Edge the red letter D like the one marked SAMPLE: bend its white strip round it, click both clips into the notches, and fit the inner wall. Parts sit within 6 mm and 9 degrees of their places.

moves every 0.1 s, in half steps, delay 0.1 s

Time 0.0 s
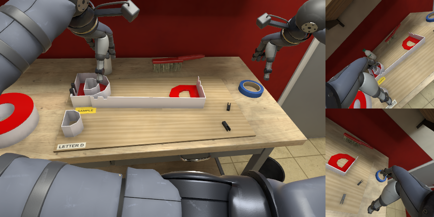C542 R584582402500600500505500600096t515488623i521606624m504606625r487607622l472604602e654563351 L466572374500600500495500400096t515512623i521394624m504394625r487393622l472396602e430554283

hold
Rm500498500
Ri498500500m500481499r500489501l500498501
Ri496500500m500456485r500458494l502476507
Ri495500500m502446462r502437467l506446496
Rm502460457r503451448l507440468
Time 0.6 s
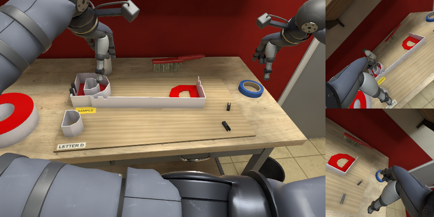C542 R584582402500600500505500600080t515488623i517606624m504560608r488561612l474575609e654563351 L465572374500600500495500400096t515512623i521394624m504394625r487393622l472396602e430554283

Ri498500500m502484470l505463455
Rl501490466
Rm500499494l500500486
Rm500500496r500500495l500501494
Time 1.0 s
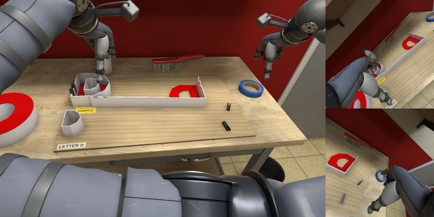C542 R584582402500600500505500600072t515488623i515605624m506544578r490540571l478538563e654562351 L465572374500600500495500400096t515512623i521394624m504394625r487393622l472396602e430554283

Rm500500497 B502500505
Rr500500498 B506500518
Rr500500499 L498500499 B512500536
R495502503 B517501552
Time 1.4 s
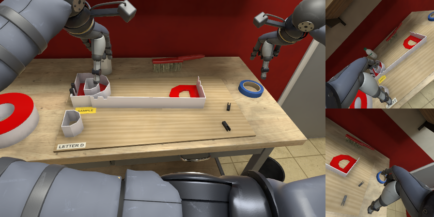C542 R577582405500600500500500600072t515488623i515606624m506544575r490540567l479539560e649563357 L460572370500600500500500400096t515512623i521394624m504394625r487393622l472396602e429555279

B521501562
R493500502 L496502501 B523501567
B523501567
B521501563
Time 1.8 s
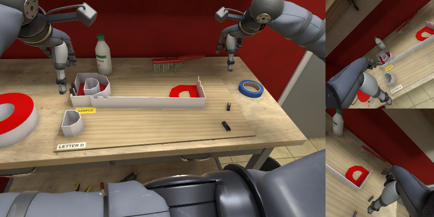C542 R548583414500600500481500598072t515488623i515606624m506544575r490540566l479539560e628562381 L440572358500600500519500402096t515512623i521394624m504394625r487393622l472396602e427555262

B517501552
B512501537
R505500497 B507500519
L504498499
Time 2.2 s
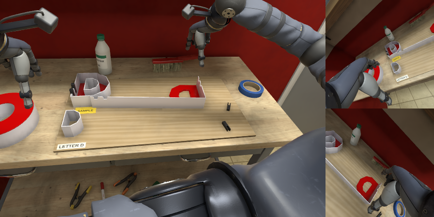C542 R529583416500600500469500595072t515488623i515606624m506544575r490540566l479539560e613562393 L429573347501600500530500405096t515512623i521394624m504394625r487393622l472396602e428555251

R508500501 L506498502
hold
hold
hold
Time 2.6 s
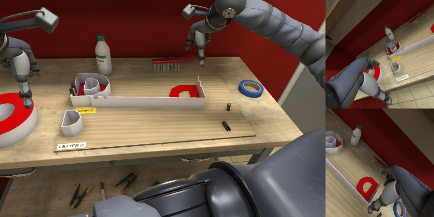C542 R531583416500600500470500595072t515488623i515606624m506544575r490540566l479539560e614563393 L430572348500600500530500405096t515512623i521394624m504394625r487393622l472396602e428555251

hold
hold
hold
R497516489487496513500t500505501i500496501 L506516500t500495501i500504501m500505500r500505500l500503502
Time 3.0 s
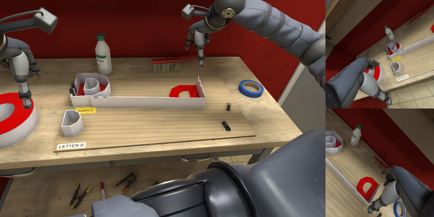C542 R531583416500600500470500595072t515488623i515606624m506544575r490540566l479539560e614563393 L430572348500600500530500405096t515512623i521394624m504394625r487393622l472396602e428555251

R492534474472494529500t500512501i500489501 L508536502500502500500t500489501i500512501m500512500r500512500l500509505e496528501
R491548463456494544500t500513501i500488501 L515556505500504500500t500488501i500514501m500512500r500512500e505504485
R492552455446494556500t500513500i500487500 L518568504500504500500t500487500i500511500m500512500r500512500l501509504e514478471
R502546450436496567500t500512500i500487500 L522580503500504500500t500488500i500511500m500512500r500512500l501510503
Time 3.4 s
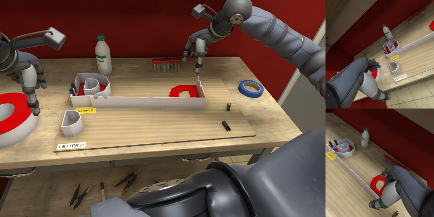C542 R527591408472592471463517591050t515502624i515591625m506544575r490540566l479539560e623578392 L432583349500600500528500404075t515498624i521409626m504407625r488407622l472405607e429556248

R515532448429502576500t500513500i500487500 L524590504500504500500t500488500i500511500m500512500r500512500l500510502
R533510456423512580500t500508500i500493500m500500499l500500499 L531590508500506500500t500487500i500511500m500512500r500512500l500512501
R550490468419520579500t501524497i502477497m500500497r500501498l500501498 L539580517502506501500t500489500i500512500m500512500r500512500l500512500
R571474481419528574500t500499500i500498500m500499500r500501500l501500500 L552560528502508501500t500491500i500512500m500512500r500512500l500511500
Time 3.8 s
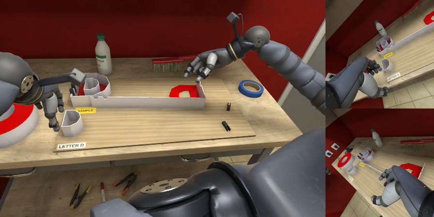C542 R532592397430536439452540579026t515518624i516574625m506544573r490540566l478539559e644603379 L438602351500600500525500403045t515483624i521424626m504423625r488423622l472421609e429556248

R588462495417534572500t501518497i501483497m500500499r500500499l501500499 L568536541500508500500t500492500i500506500m500505500r500505500l500504500
R601454508415536567500t499492501i498510501m500500501r500500501l500500501 L581520550500508500500t500498500i500504500m500504500r500504500l500504500
R607454520412536564500i499509501m500500501 L583514555500508500500t500497500l500503500e488642614
R610456530407534558500t499489501l500500501e570526395 L584512557500508500500t500493498i500506498m500503499
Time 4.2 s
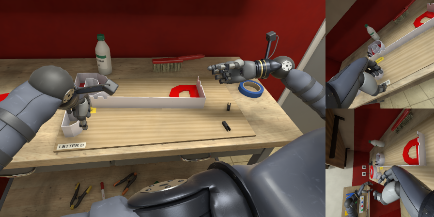C542 R551580399415463461447558561024t515520624i515575625m506543574r490540566l479539559e664614356 L454608361500600500519500402031t515477625i521431626m504431625r488430622l472428609e424581266

R608460536404532555500 L587510556499508502500t500498500i500501500m500501500
R599470539402528550500 L588512554500508500500i500499500e521558614
R587480543398524547500 L588512554500508500500e526538607
R572494545398522547500 L585512555500508500500
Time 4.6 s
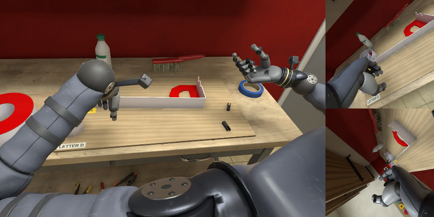C542 R573572410434428521432569526030t515516624i515578625m506543574r490540566l479539560e678610340 L473610372500600500513500401028t515475624i521432625m504431625r488431622l472429609e429596292

R556508546397520544500 L585512555500508500500
R546522547397518544500 L585514555500510500500
R539534547397518544500 L585514555500510500500
R531544540403518540500 L580512551502508501500
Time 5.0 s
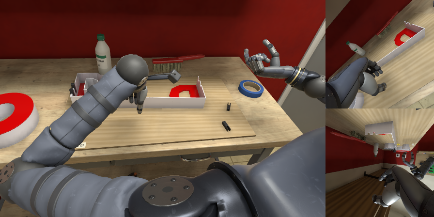C542 R585577422463450578413549490030t515516624i515578625m506543574r490540566l479539560e687593338 L491613384500600499506499400028t515475624i521432625m504431625r488431622l472429609e439602313

R522544530415516533500 L572510545502506501500
R517544525424516528500 L563508540501506498500
R513544517429516525500 L557508538501506498500
R511544510432514520500 L554508535500506500500
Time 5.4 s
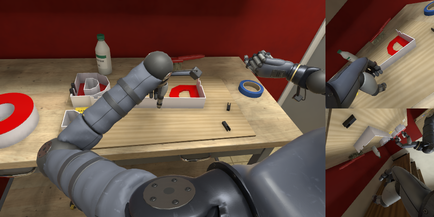C542 R590589428481497598404519482030t515516624i515578625m506543574r490540566l479539560e688578342 L506615393500600500501500400028t515475624i521432625m504431625r488431622l472429609e449604325

R510544503433514518500 L552508534502504501500
R506542496434514516500 L554508535502504501500
R499542485432512514500 L558508536500506500500
R494542479430510513500 L559508538500506500500
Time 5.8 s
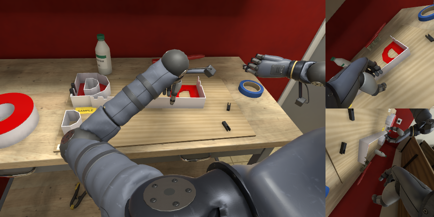C542 R592600427488542590401499487030t515516624i515578625m506543574r490540566l479539560e687576345 L518617401499600500497500400028t515475624i521432625m504431625r488431622l472429609e458604334

R490538467423508510500 L566508543501506498500
R486532451414504505500 L577512548501508498500e558490542
R484518434412498499500 L580512551502508501500
R484504421418492492500 L578510551502508501500
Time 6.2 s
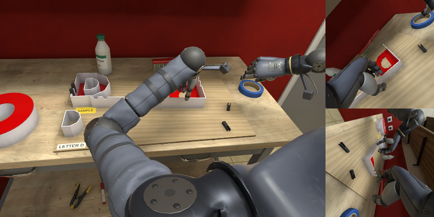C542 R589608416489585551401490494030t515516624i515578625m506543574r490540566l479539560e683581352 L533619411499600500492500400028t515475624i521432625m504431625r488431622l472429609e471602343

R489488418427486485500 L561508539500506500500
R496476421437482481500 L538504525
R502482435451484482500 L518502510503502499500
R502504456469488486500
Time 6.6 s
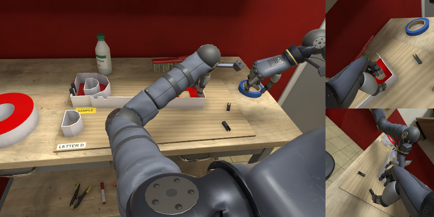C542 R588606399496600508401497486030t515516624i515578625m506543574r490540566l479539560e676584361 L543620417499600500489500401028t515475625i521432625m504431625r488431622l472429609e479601348

R502524475484492492500
R501538490492498498500 L500500500
R503536499
R500520500
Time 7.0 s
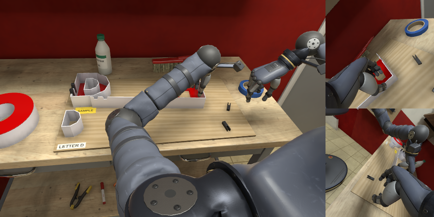C542 R589612395500600500401499483030t515516624i515578625m506543574r490540566l479539560e675586361 L543620417500600500489500401028t515475625i521432625m504431625r488431622l472429609e479601347

R500506500
hold
hold
R500500500
hold
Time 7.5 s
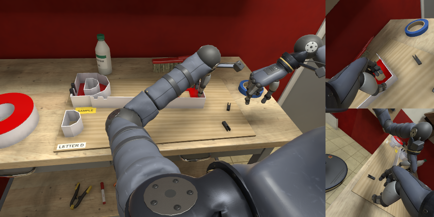C542 R589613395500600500401499483030t515516624i515578625m506543574r490540566l479539560e676586361 L543620417500600500489500401028t515475624i521432625m504431625r488431622l472429609e479601347

L498506499
L498516499t500499500m500501500r500501500l500501500
L498530499t500495500i500504500m500505500r500505500l500505500
L496544499497500501500t500495500m500505500r500505500l500505500
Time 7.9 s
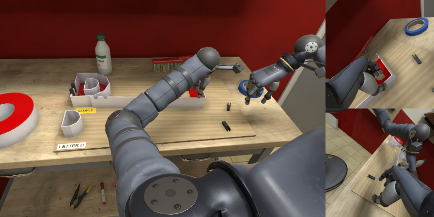C542 R589613395500600500401500483030t515516624i515578625m506543574r490540566l479539560e676586361 L543624417500600500489500401026t515474625i521433625m504433625r488433622l472431609e479603347

L498546499t500495500i500505500m500505500r500505500l500506500
L498538499500500500500t500495500i500505500m500505500r500505500l500506500
L498524499t500495500i500505500m500505500r500505500l500506500
L500514500t500495500i500505500m500505500r500505500l500506500
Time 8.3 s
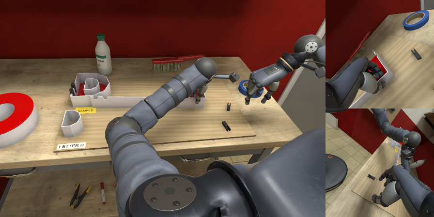C542 R589613395500600500401500483030t515516624i515578625m506543574r490540566l479539560e676586361 L542632417499600499489499401012t515467625i521439625m504440626r488439622l472439610e479607344

L500504500t500495500i500505500m500505500r500505500l500506500
Lt500495500i500505500m500506500r500505500l501506500
Lt500495500i500505500m500506500r500505500l501505500
Lt500494500i500505500m500505500r500505500
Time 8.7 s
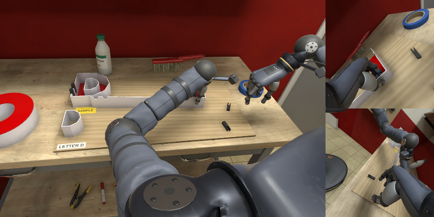C542 R589613395500600500401499483030t515516624i515578625m506543574r490540566l479539560e676586361 L542632417499600500489500401001t515462625i521445626m504447626r488446622l472446610e479607344

Lt501488496i500506498m500503498r500506500l500503500
Lt504469484i499516492m501507495
Lt507455469i498525485m501512492
L502500492t507454466i497528483m501514491r502508496
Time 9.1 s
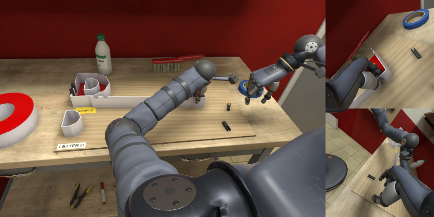C542 R589613395500600500401500483030t515516624i515578625m506543574r490540566l479539560e676586361 L542632417499600500489500401000t517458624i522445625m505448625r487450622l472449610e479607344

L507500479i496530483m500515491r502509495l500502500
L511500459t506456468
L518498439r501506497e489512488
L525498424i497531482e489514488
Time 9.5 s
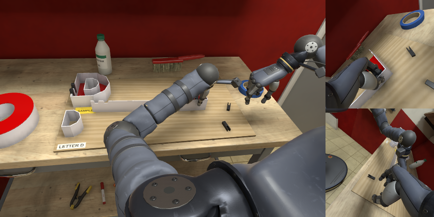C542 R589613395500600500401499483030t515516624i515578625m506543574r490540566l479539560e676586361 L545632409500600500489500401000t517457623i521445626m505448624r488452621l472451610e477610342

L527498416
R500500500 L527500416
L527500416
L527500418e507514492
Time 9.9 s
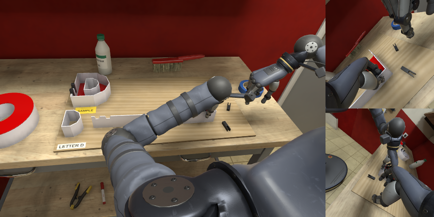C542 R589613395499600500401499483030t515516624i515578625m506543574r490540566l479539560e676586361 L550632391500600500489500401000t517457623i521445626m505448624r488452621l472451610e477614339

L527498423498498499500e503496503
L522498440498494499500e502484513
L517500461500494500500e506484515
L511500480499496502500e504486512
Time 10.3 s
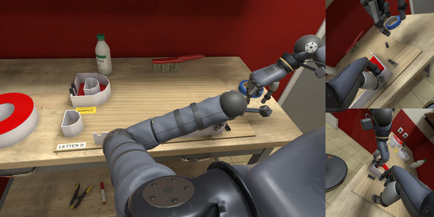C542 R589613395500600500401500483030t515516624i515578625m506543574r490540566l479539560e676586361 L555632378500600501492501400000t517457623i521445626m505448624r488453621l472451610e478612341

Le501482511
hold
L500500500498500499500
hold
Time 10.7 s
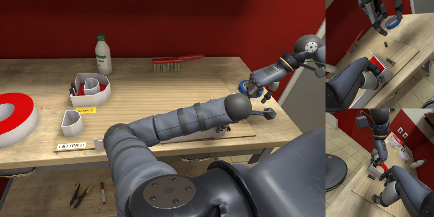C542 R589613395500600500401499483030t515516624i515578625m506543574r490540566l479539560e676586361 L556632377500600500493500400000t517457623i521445626m505448624r488453621l472451610e478610342

hold
L498500499500504500500
L496500499500510500500t502465479i498525488m500511495r500504498
L494498498500514500500t500487495i499509497m500504499r500501499
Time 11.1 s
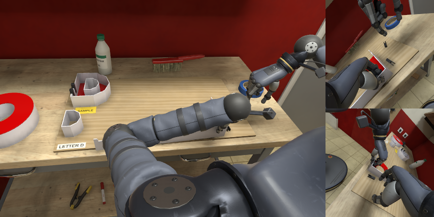C542 R589613395499600500401499483030t515516624i515578625m506543574r490540566l479539560e676586361 L555633377500600500490500401000t517457623i521445626m506448625r488453621l472451610e476610341

L496498499502514501500t500501500i500499500m500499500r500499500l500499500
L499496497t500502500i501498500m499498500r500497500l500497500
L500494500500504500500t500502499i500497499m500496499r500495501l500496500
L500480500t500503499i500497499m500496499r500495500l500495500
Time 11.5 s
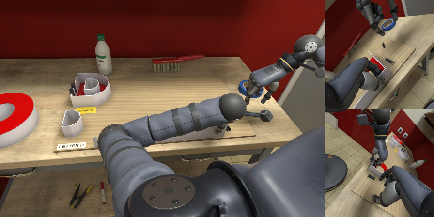C542 R589613395500600500401500483030t515516624i515578625m506543574r490540566l479539560e676586361 L555632377500600501483501401002t517460624i521442626m506446625r488450621l472448610e474610341

L498464499t498513499i500489499m499488500r500486500l500485500e501474517
L501450498t498514501i500490500m499489501r500488500l500487500e497448528
L500446500t498510501i500494500m499491501r500489501l500492500e494430532
L500458500r500493501l500494500e493440523
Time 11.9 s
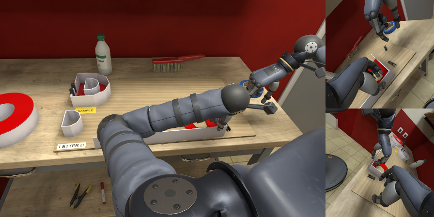C542 R589613395500600500401500483030t515516624i515578625m506543574r490540566l479539560e676586361 L555622377500600501483501401025t516473624i521432625m505434625r488437621l472435610e474600346

L500476500i500501500m499499500e496462513
L500490500e498482506
hold
hold
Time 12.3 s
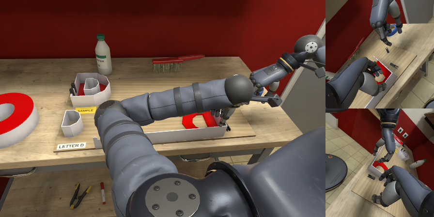C542 R589613395500600500401499483030t515516624i515578625m506543574r490540566l479539560e676586361 L555619377500600501483501401027t515474624i521433625m504433625r488432622l472431610e473595348

hold
R484500505496496499500 L499508502500494500500e501496503
R463502509492490498500 L501518503500488500500e504492506
R435506519487484496500e426526566 L502532507498482499500e509494505
R412506526481480494500e396524580 L501542509498478499500t500496500i500503500m500504500r499505500l500505500e513504504
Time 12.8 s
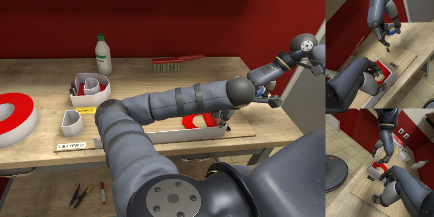C542 R584613396501600496402500478030t515516624i515578625m506543574r490540566l479539560e667590369 L555622377500600501489500401027t515474624i521433625m504433625r488432622l472430610e474594348

R396506529477478493500 L500546506500482500500t500495500i500504500m500505500l500506500
R390508527478476491500 L499542502500490500500i500504500m500505500r500506500l500506499
R389510516478474491500 L500530500t500496500i500504500m500505500r500506500l501507499
R389510504478476489500 L500516500500498500500t500497500i500504500m500505500r500506500l500506500
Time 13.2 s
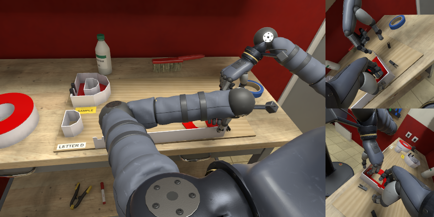C542 R562615402509598480407500462030t515516624i515578625m506543574r490540566l479539560e638593385 L555631379500600500500500400017t515470624i521437625m504438625r487438622l472437609e475598348

R393512486480476489500 L500506500t500497500i500504500m500505500r500506500
R396516470481476487500 Lt500496500i500504500m500505500r500506500l500505500
R397518460483478488500 Lt500496500i500504500m500505500r500506500l500505500
R402516453485480489500e386480501 Lt500496500i500505500m500505500
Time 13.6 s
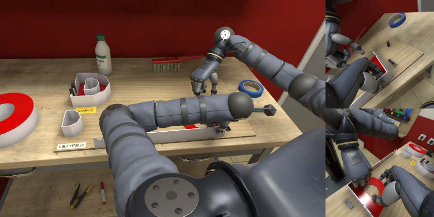C542 R540618398522592467416501446030t515516624i515578625m506543574r490540566l479539560e609593389 L555632379500600500500500400008t515466624i521442625m504445625r487446622l472444609e476598348

R417516445488484492500e413480497 Lt500496500i500505500m500504500
R433512440491488495500e438494490 Lt500496500i500505500
R453512432e470512490 Lt499499500r500501500l501501500
R465510427 Lt502481492i499510495m500505497r500504500l501504500
